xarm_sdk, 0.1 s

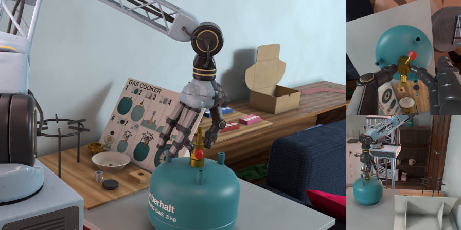R 626 86 996, 1 -1 -100, -99 15 -1, 28, tips 0 -26 176, 30 98 176, 0 25 178, -30 98 176. Camera -215 -838 1454, 60 74 -30, 79 -61 7
arm.set_servo_cartesian([626.4, 86.4, 996.3, -179.5, -0.4, -98.8])
arm.set_gripper_position(156)
arm.move_thumb(0.0, -26.3, 176.1)
arm.move_index(30.3, 97.7, 176.5)
arm.move_middle(0.0, 25.0, 178.2)
arm.move_ring(-30.3, 97.9, 175.6)

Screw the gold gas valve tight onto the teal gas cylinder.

arm.set_servo_cartesian([625.6, 86.4, 1008.2, -179.5, -0.4, -91.8])
arm.set_gripper_position(175)
arm.move_thumb(0.0, -29.3, 176.1)
arm.move_index(30.3, 99.7, 174.5)
arm.move_middle(0.0, 27.0, 178.1)
arm.move_ring(-30.3, 97.8, 175.7)
